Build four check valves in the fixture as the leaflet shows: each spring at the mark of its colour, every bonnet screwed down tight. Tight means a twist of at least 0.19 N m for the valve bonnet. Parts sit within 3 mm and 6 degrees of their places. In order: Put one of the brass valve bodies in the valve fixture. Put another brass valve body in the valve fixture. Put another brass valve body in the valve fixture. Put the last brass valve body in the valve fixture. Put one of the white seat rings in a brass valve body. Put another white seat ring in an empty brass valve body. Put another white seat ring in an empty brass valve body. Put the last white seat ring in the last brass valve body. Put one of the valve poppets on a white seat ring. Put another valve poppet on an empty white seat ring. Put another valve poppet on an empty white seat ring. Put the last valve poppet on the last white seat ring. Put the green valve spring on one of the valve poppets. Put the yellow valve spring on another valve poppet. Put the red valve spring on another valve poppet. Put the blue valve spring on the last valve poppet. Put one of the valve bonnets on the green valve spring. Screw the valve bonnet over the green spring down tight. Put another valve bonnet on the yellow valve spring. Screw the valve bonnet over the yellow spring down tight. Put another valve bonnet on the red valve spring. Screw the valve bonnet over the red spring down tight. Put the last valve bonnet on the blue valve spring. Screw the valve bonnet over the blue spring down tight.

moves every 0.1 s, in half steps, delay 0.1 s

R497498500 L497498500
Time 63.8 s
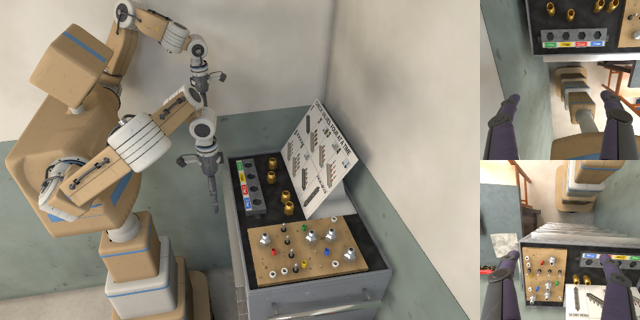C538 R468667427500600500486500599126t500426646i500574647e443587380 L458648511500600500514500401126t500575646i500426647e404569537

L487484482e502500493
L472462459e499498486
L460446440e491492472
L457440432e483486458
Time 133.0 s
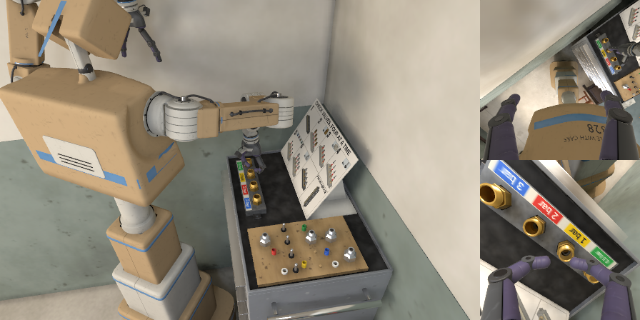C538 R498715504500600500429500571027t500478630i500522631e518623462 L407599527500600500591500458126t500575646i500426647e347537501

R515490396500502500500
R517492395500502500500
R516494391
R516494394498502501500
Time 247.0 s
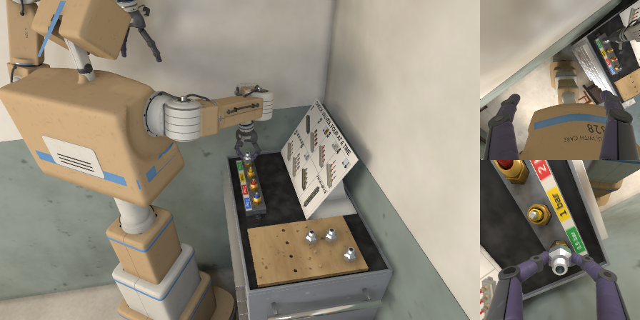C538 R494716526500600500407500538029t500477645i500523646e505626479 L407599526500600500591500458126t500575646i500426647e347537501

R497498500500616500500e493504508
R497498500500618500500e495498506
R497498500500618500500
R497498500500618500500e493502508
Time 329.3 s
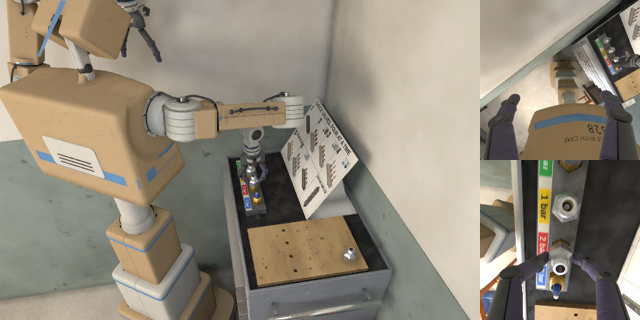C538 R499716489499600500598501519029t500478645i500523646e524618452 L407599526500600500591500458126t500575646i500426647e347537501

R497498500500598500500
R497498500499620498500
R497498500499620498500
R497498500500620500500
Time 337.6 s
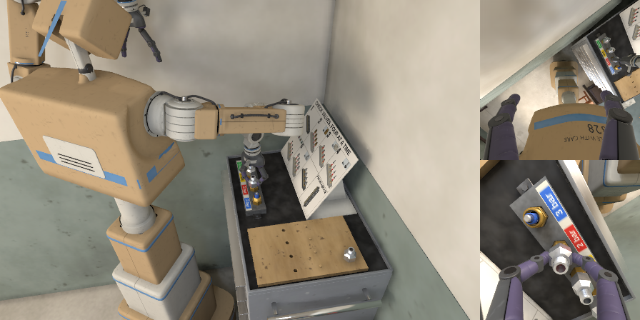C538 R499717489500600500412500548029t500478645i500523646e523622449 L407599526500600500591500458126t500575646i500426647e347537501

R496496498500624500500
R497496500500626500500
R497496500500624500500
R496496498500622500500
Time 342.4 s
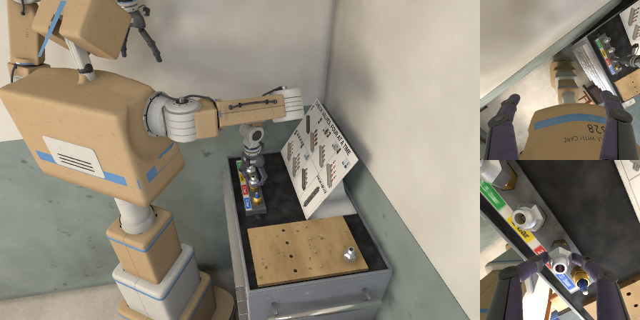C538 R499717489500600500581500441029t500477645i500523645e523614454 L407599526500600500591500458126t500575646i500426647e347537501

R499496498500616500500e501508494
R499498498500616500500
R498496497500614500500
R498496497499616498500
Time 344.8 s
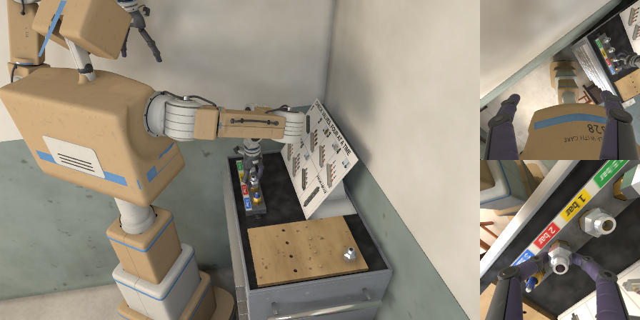C538 R499717489500600500570500572030t500477645i500523646e523627447 L407599526500600500591500458126t500575646i500426647e347537501

Rt500497500i500503500
Rt500495500i500505500
Rt500492500i500506500
Rt500494501i500506500
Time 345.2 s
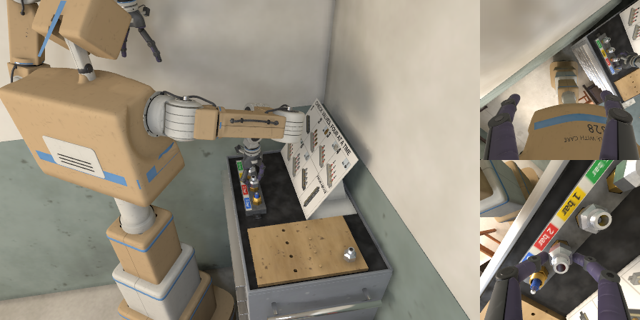C538 R499717489500600500573500569038t500473645i500528646e523626447 L407599526500600500591500458126t500575646i500426647e347537501

Ri500503501
R497496500500486500500
R497498500500446500500
R497498500500406500500
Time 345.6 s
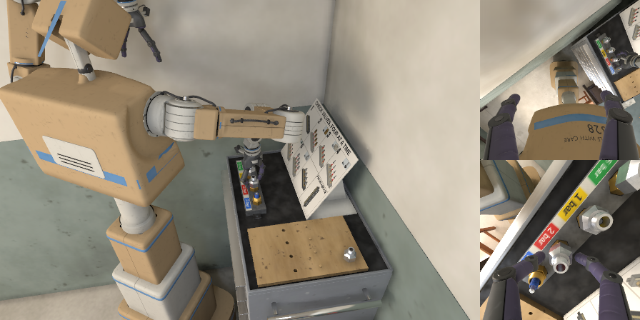C538 R499717489500600500567500574048t500468646i500532647e523626447 L407599526500600500591500458126t500575646i500426647e347537501

R497496500500388500500
R496496498500386500500
R496498498500388500500e500488510
R497498500502386499500
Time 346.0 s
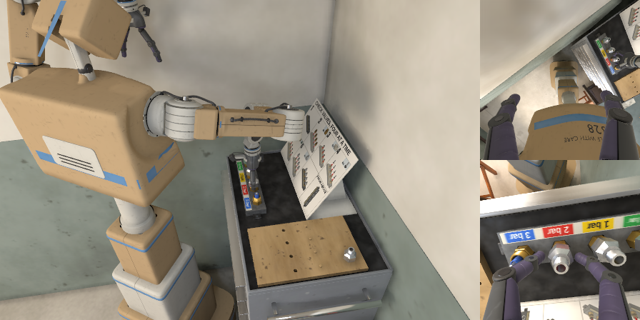C538 R499717489500600500495500600047t500468646i500532647e523625448 L407599526500600500591500458126t500575646i500426647e347537501

R497496500502386499500
R497496500500384500500
R496496498500384500500
R496496498500386500500
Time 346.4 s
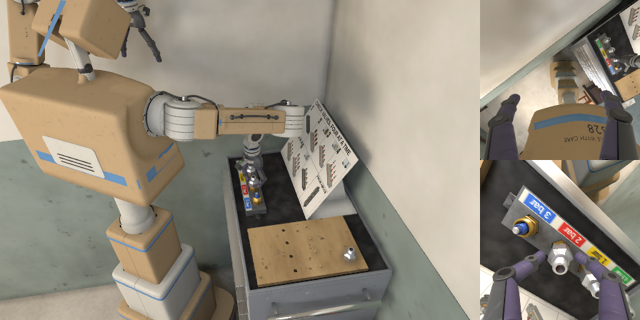C538 R499717489500600500424500565047t500468646i500532647e523623449 L407599526500600500591500458126t500575646i500426647e347537501

R499496498500386500500e500486510
R499498498500386500500
R497498500502382499500
R496498498502386499500
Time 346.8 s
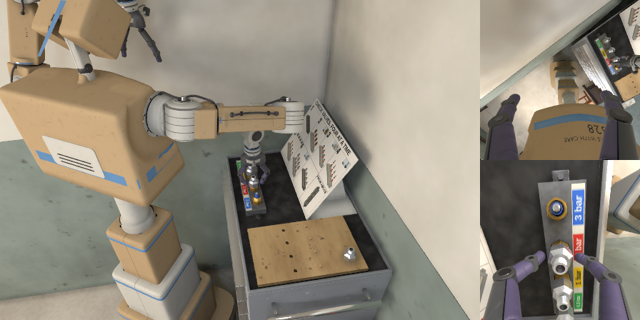C538 R499717489499600500401499488047t500468646i500532647e524621450 L407599526500600500591500458126t500575646i500426647e347537501

R497496500500384500500
R497496500500386500500e500486510
R497496500502384499500
R496496498502386499500
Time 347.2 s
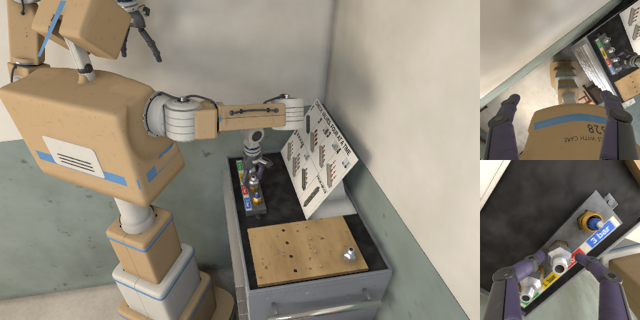C538 R499717489499600500441500419047t500468646i500532647e524619451 L407599526500600500591500458126t500575646i500426647e347537501

R496496498500386500500
R498496497499386498500
R497496500500386500500e498486511
R497498500500384500500
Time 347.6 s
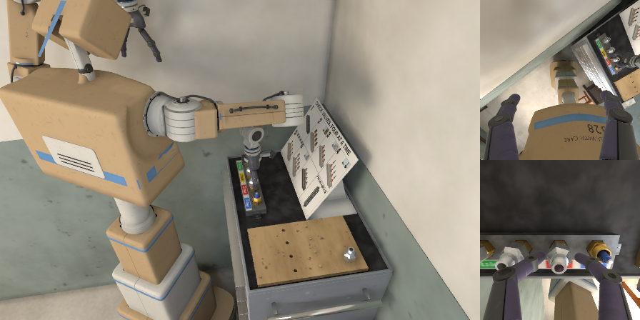C538 R499717489500600500519500402047t500468646i500532647e523617452 L407599526500600500591500458126t500575646i500426647e347537501

R497498500500384500500
R497496500502384499500t500508500i500491499
R498496497502386499500t500512500i500488499
R498496497500400500500t500504499i500493498e499486508
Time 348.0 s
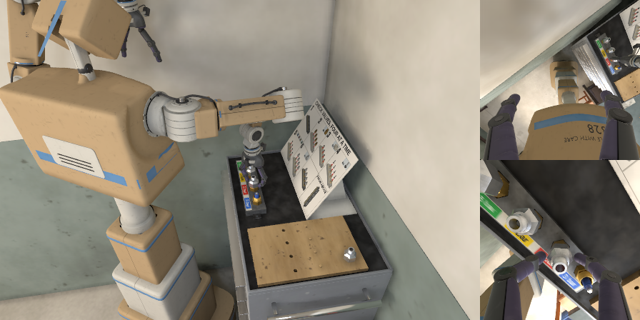C538 R499717489500600500580500440045t500469646i500531647e523615454 L407599527500600500591500458126t500575646i500426647e347537501

R497496500500442500500t500512496i500480494
R497498500t500522490i500467484
R497498500500502500500t500528487i500461479
R496498498500522500500i500462480
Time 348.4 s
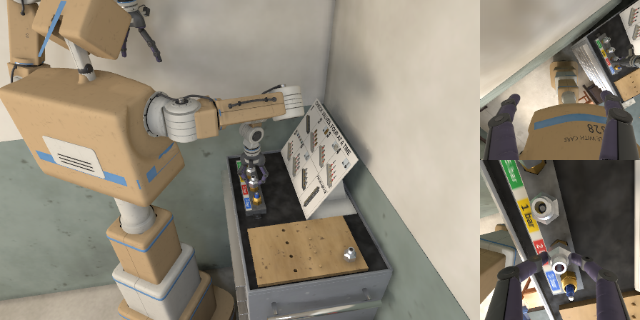C538 R499717489500600500598500482030t500476645i500522645e523613455 L407599526500600500591500458126t500575646i500426647e348537501

R496496498500560500500t500529487i500461480
R496496498500596500500t500528488
R497496500500612500500
R497496500500616500500
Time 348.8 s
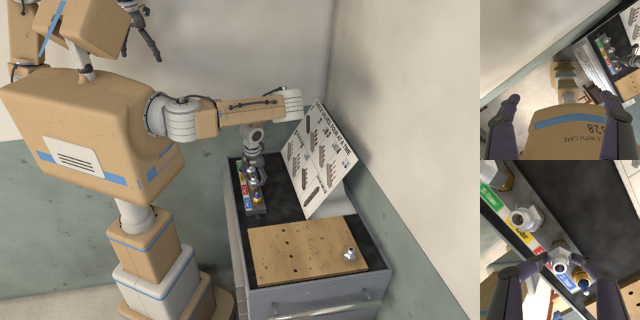C538 R499717489500600500579500438029t500477645i500522645e523614454 L407599526500600500591500458126t500575646i500426647e347537501

R497498500500614500500e501508494
R499498498500616500500
R499496498500614500500
R499496498500616500500
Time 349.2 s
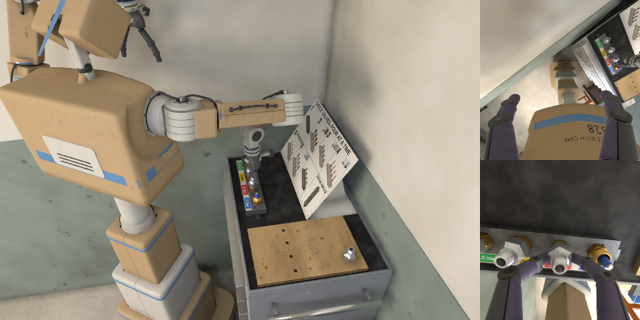C538 R499717489499600500509500400029t500477645i500522645e523617453 L407599526500600500591500458126t500575646i500426647e347536501

R499498498499614498500
R498498497499614498500e500504500
R498498497500614500500
R498498497500614500500
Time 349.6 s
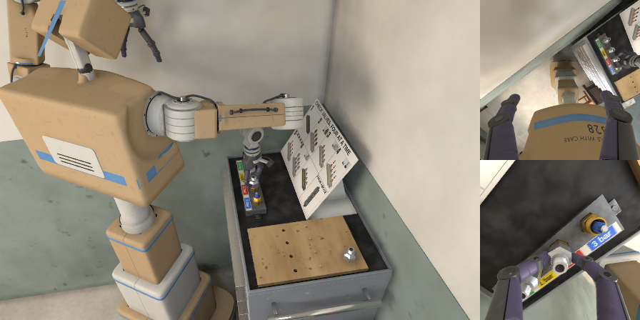C538 R499717489500600500433500426029t500477645i500522645e523619452 L407599527500600500591500458126t500575646i500426647e348537501

R498498497500614500500
R498496497499616498500
R498496497499614498500
R498498497500616500500
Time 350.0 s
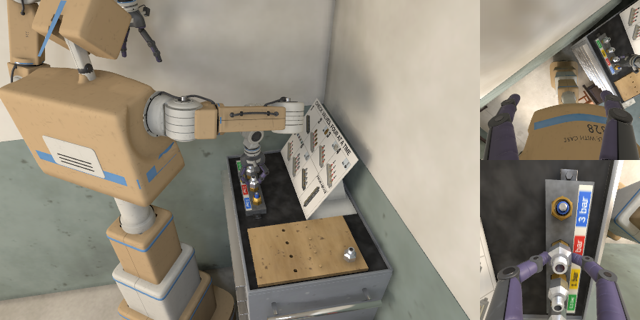C538 R499717489500600500400500497029t500477645i500523645e523621450 L407599526500600500591500458126t500575646i500426647e348537501

R498498497500616500500e499506498
R496496495500612500500
R495498496500612500500
R495498496500616500500
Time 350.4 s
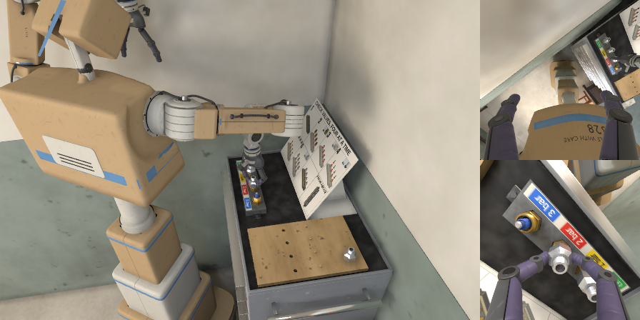C538 R499717489500600501430500571029t500477645i500523645e523623449 L407599527500600500591500458126t500575646i500426647e347536501

R496498498498614501500
R496498498498614501500
R495496496500612500500e498502504
R495496496499612498500
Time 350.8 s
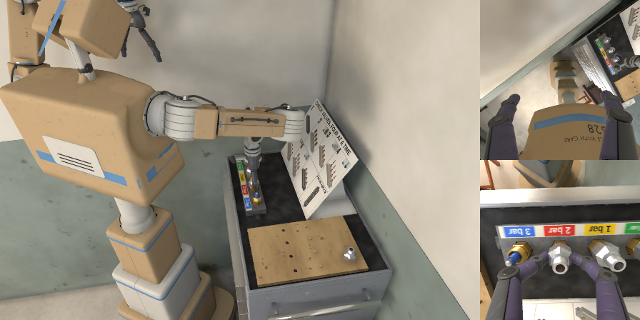C538 R499718489500600500504500600029t500477645i500523645e523626448 L407599526500600500591500458126t500575646i500426647e347536501

R496498498500616500500
R496496498500600500500t500518493i500472488
R496496498500560500500t500504499i500493499
Rt500499500i500501500
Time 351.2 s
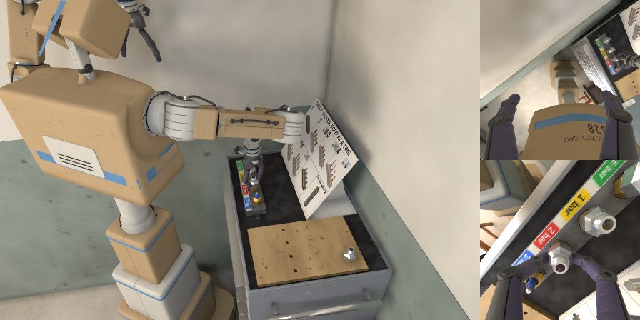C538 R499718489500600500570500571030t500477645i500523646e523627447 L407599526500600500591500458126t500575646i500426647e347537501

R496494498t500497500i500503500
Rt500494500i500506500
Rt500492500i500507500
Rt500494501
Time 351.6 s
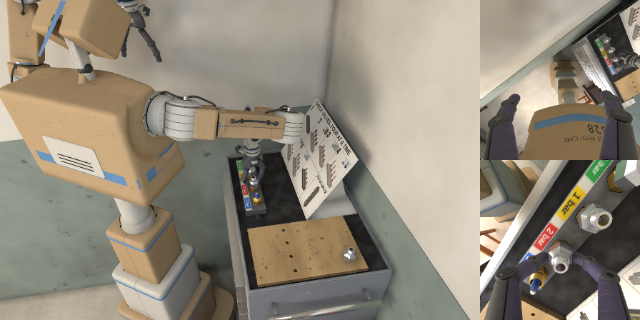C538 R499717489500600500573500568039t500472645i500528646e523627447 L407599526500600500591500458126t500575646i500426647e347537501

hold
R497498500500484500500
R497498500500442500500
R497498500500404500500
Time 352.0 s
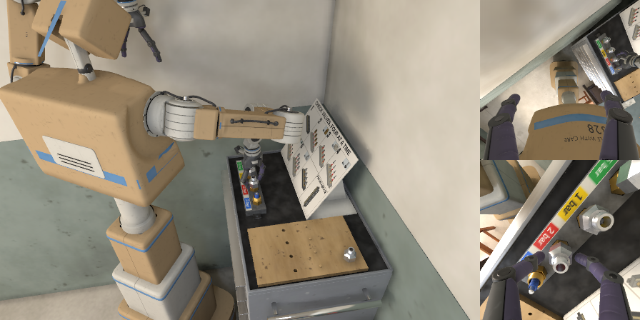C538 R499717489500600500567500574048t500467646i500532646e523627447 L407599526500600500591500458126t500575646i500426647e347537501

R497496500500388500500
R497496500500386500500e502486509
R497496500500384500500
R497496500500384500500
